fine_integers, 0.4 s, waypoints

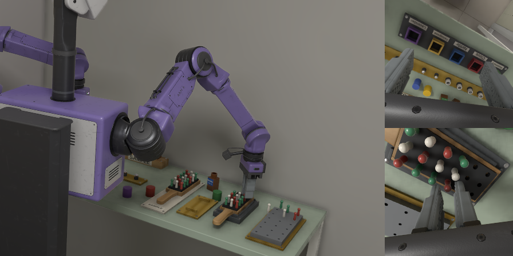R 439 -486 68, 0 0 -100, 86 52 0, 19. L 338 121 232, 0 0 -100, -13 99 0, 94. Base. Camera -1308 -760 847, 92 26 -31, 30 -95 10
43936,-48570,6844,15434,27344,44,1918,33769,12112,23176,-2102,31342,-29,9400,0,0,0

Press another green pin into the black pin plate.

44043,-48867,8127,15382,27338,-55,2364,33823,12056,23190,-1878,31401,-17,9400,-6,1,2
